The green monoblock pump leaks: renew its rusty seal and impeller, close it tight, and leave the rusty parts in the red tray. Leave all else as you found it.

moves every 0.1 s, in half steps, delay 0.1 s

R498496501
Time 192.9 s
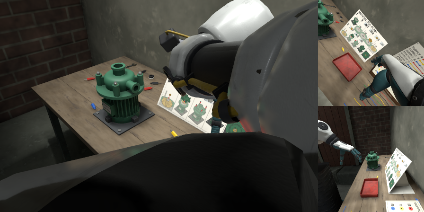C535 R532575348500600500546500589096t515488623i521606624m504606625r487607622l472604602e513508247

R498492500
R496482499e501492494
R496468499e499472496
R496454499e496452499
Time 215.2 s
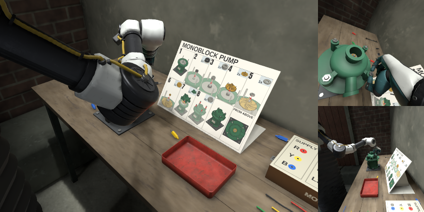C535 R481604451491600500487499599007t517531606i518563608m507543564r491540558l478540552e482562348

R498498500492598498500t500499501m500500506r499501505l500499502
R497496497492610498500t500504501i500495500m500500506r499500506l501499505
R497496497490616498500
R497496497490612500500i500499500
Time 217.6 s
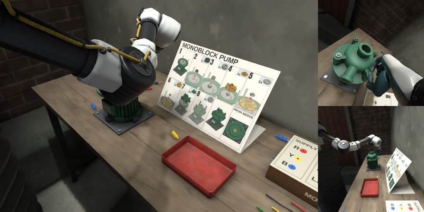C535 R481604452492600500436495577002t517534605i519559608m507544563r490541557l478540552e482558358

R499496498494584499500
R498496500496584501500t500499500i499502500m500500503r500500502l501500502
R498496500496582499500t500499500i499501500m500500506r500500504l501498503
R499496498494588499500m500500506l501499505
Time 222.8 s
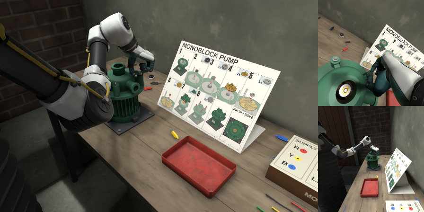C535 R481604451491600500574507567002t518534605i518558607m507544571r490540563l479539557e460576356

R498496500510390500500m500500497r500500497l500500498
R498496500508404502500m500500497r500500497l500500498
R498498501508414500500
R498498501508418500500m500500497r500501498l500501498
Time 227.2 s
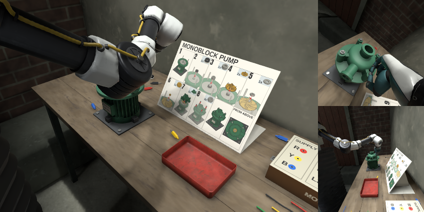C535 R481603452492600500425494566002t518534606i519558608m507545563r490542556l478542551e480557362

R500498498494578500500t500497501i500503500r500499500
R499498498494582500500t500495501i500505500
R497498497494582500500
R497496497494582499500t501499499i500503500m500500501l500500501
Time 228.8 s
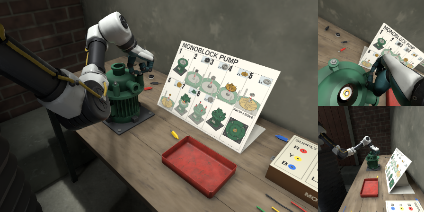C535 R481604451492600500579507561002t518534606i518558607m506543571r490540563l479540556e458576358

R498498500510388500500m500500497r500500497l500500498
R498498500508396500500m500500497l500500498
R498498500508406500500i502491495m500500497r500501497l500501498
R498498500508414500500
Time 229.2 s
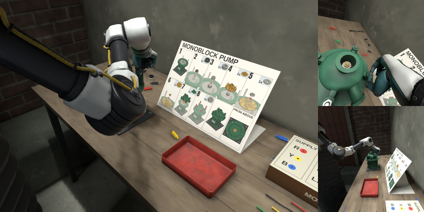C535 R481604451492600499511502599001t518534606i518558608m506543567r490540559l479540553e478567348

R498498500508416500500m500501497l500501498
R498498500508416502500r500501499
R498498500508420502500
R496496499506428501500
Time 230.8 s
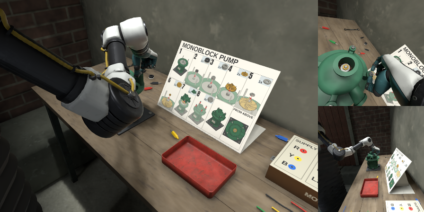C535 R481604451491600501539503592008t518530606i518564608m506544568r490540560l479540554e472571349

R494498499490608500500t500504500i501494499
R494496499490586498500t501499499i500499499
R496498499492546498500t502502498i501497498m500500499r500500499l500501499
R498498500498492500500t501506496i501494496m500500497r500500497l500500498
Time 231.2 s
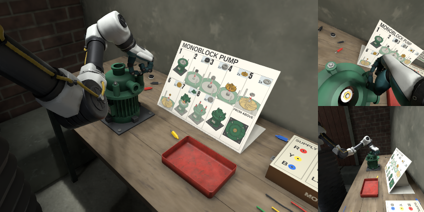C535 R481603451491600501592507539003t517533607i518559608m506543574r490540566l479539559e452576363

R500498498504444501500l501500497
R500496498506408500500t500504498m500500497r500500497l501500497
R500496498509390498500t500505498m500500497r500500497
R498496500510384500500t500506497i501494497m500500497r500500497l500500498
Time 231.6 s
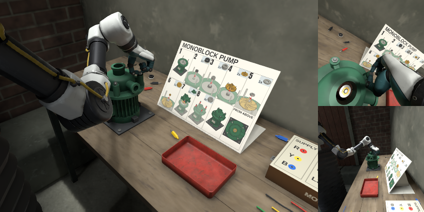C535 R481604451491600500575506565002t518534605i518558607m506543571r490540562l479539556e459576357

R498496500510388500500t500507497m500500497r500500497l500500498
R498496500508400500500t500508496i502491496m500500497l500501498
R498496501508410500500m500500497r500501497l500501498
R496496501508414502500m500500497
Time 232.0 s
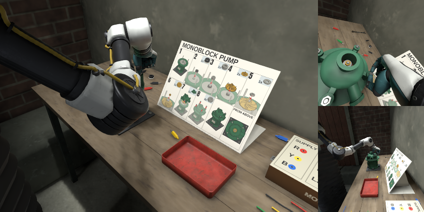C535 R481604451492600500506501600002t518534605i519559607m506544567r491540559l479539553e479566347

R496496499508418502500
R498498500508418502500m500501498r499501499l500501499
R496496499506422501500
R496496499506430501500t500508497m500501499
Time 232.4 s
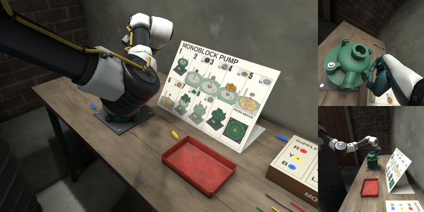C535 R481603451492600500448496586001t518535605i519558608m506544564r490541557l479540552e483559354

R496496499504466501500t500504499i500496498
R498496500500518500500t501500500i500500499m500499501r501500500l500499500
R499498498496556499500t500497501i500503500
R499498496494574500500t500495501i500505500
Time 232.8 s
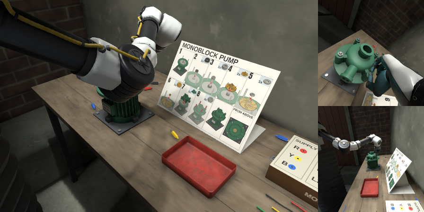C535 R481603452492600500431494572002t518534606i519558608m506544563r490541557l478541551e481557359

R499498498494580500500
R496496499494582500500t500499499i500502500
R496496499494582500500t500500499i499501500m500500504r499500503l501499502
R497498497494582500500i499501500m500500506r499499504l501499505
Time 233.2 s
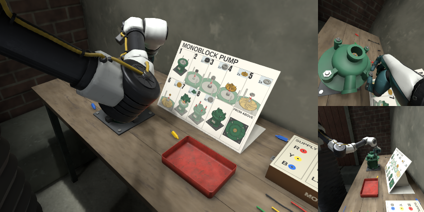C535 R481603451492600500480499598008t518530606i519563608m506544564r491541557l478540551e483561349

R499498498492592500500m500500506r499499507
R499498498490604498500t500502501i500498500m500500507r500499507l500500506
R497498497490614498500t500504501i500495500
R497498497490616500500
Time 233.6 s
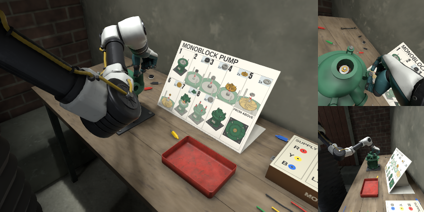C535 R481603451491600500545504589008t518530606i518563608m506543572r490540564l479539557e471572350

R494496499490602500500t499503500i500495500
R494496499490580498500t500500499i500499499
R496498499494548499500t501503497i501496497m500500497r500501498l500500498
R499498498496518499500t501506496i501493496r500500497l501500497
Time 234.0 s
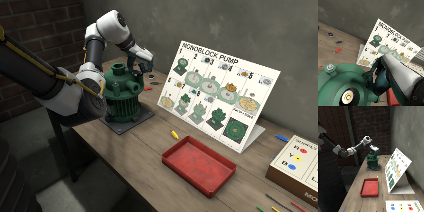C535 R481603451491600501593508535003t517533606i518559608m506543574r490540566l479539560e451576364

R499496498498504500500t501507497m500500497r500500497
R497496497t501509497i502492497m500500497r500500497l501501497
Rm500500497r500500497
R497498497500482500500i501491496m500500497r500500497l500500498
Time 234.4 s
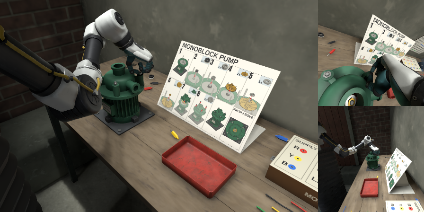C535 R481603451492600500596508527002t518534606i519558607m506543571r490540563l479539556e449575366

R498500500504456501500t500509496i501491495m500500497r500500497l500500498
R500500500506426501500m500500497l500500498
R500500500508400500500m500500497r500501497l500501498
R500500500510386500500
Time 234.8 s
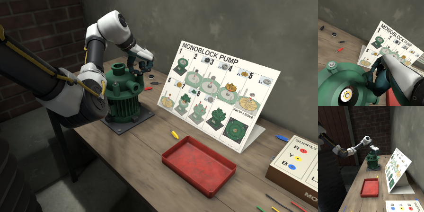C535 R481603451491600500583507555001t518534606i519558608m506543567r490540559l479540553e456576360

R498500500510384500500m500501498l500501498
R498500501508392500500m500501498r499501499
R496500501508406500500
R496498501508412500500
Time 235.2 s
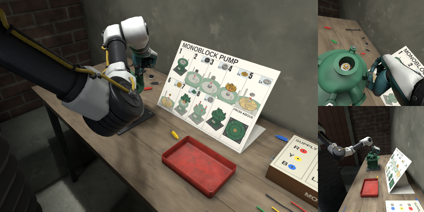C535 R481603451492600499518502598002t518535606i519558608m506544564r490541557l478541551e477567348

R496498501508416502500t500508496m500501499r500502499l500501500
R496500501508418502500
R496500499508418502500
R496498499508426500500
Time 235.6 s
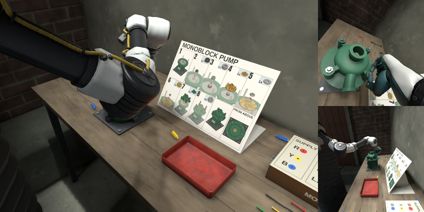C535 R481603451492600500457497590002t518535605i519558608m506545562r490543556l478542551e483559352

R496498499506438501500t501506498i501492496
R496498499502482500500t500502499i500497498
R498498500496532499500t500499500i500501500
R499500498494564499500t500497501i500504500
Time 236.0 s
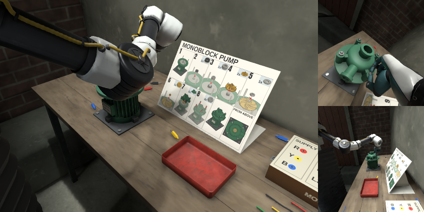C535 R481603452491600500426493567002t518534605i519558608m506545562r490543556l478542551e480557361

R499498498494578500500t500495501i500505500
R499496498494582500500
R499496498494584499500t500499500m500499503r500499502l500499501
R497498497494586499500i499501500m500498507r500498505l501498505
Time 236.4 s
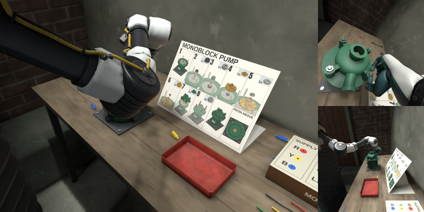C535 R481603451491600499469498595009t517530606i519563608m506545562r490543556l478542551e483560350

R496496499494590499500m500498507r500499504l500499503
R498496500492598498500m500499507r500497504l501498505
R499496498492608498500t500505500i500495500m500500506r500499506l501499505
R499498498490616500500
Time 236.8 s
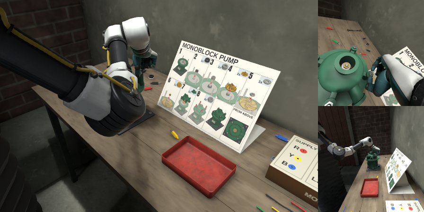C535 R481603451491600500534503594008t517530606i518564608m506543570r490541561l478540555e474570349

R497498497490614500500i500495500
R494496499490594498500t500498500i500499500
R496496501492562498500t502502498i501497498m500500499r500500499l500500499
R498496500497510497500t501506497i501494496m500500497r500500497l500500497
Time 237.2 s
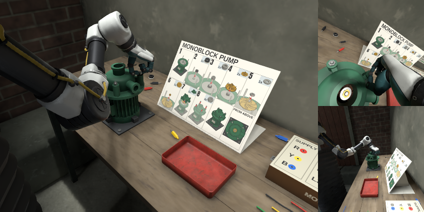C535 R481603450491600501590508543003t517533606i518560608m507543574r490541566l479539559e453576362

R500496498502458499500t501506497
R501496496506416500500t500502499i500497498m500500497r500500497l501500497
R500496498508394500500m500500497r500500497
R500496500510384500500m500500497l501501498
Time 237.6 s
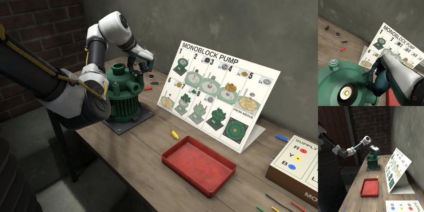C535 R481603451491600500579507561002t518534605i518559607m507543571r490540563l479539556e458576358

R498496501510388500500t500504498i501495498m500500497r500500497l500500498
R498496501510398500500t499505498m500500497l500500498
R496496501510408500500i501493497m500500497r500501497l500500498
R496496501508414500500t500506497m500500497l500501498
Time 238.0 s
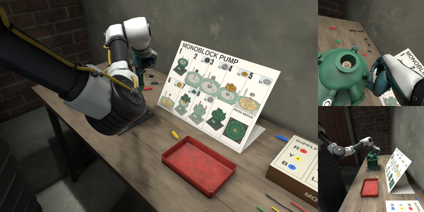C535 R481604451492600499511502599001t518534605i518559607m507543567r490540559l479540554e478566348

R498496501508416502500t501508497i502491496r500501498
R498496501508416502500m500501498r500501498l500501499
R498496500508420502500l500501499
R496498501506430501500t500508497i501491495m500501499r499501499
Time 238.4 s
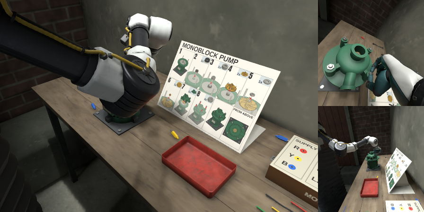C535 R481603451492600500451497587001t518535605i519559608m507544564r490541557l478541552e483559353

R496498499504452501500t500505498i500494497r500501500
R496498499502502500500t500501500i500499500r500500501
R499498498496546499500t500498500i500502500m500499501l500499501
R499498498494570500500t500496500i500504500r500499500
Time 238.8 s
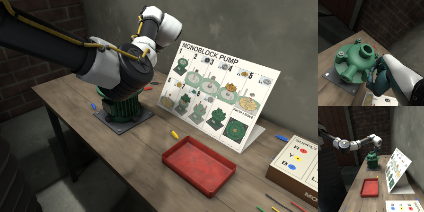C535 R481603452492600500428494569002t518534606i518558608m507545563r490542556l478542551e481557360

R499498498494580500500t500495501i500504500
R499496498494582500500t500497500
R497496497494584500500t500499500i500502500m500500504r500499504l501500502
R496496499494586499500m500500506l501498503
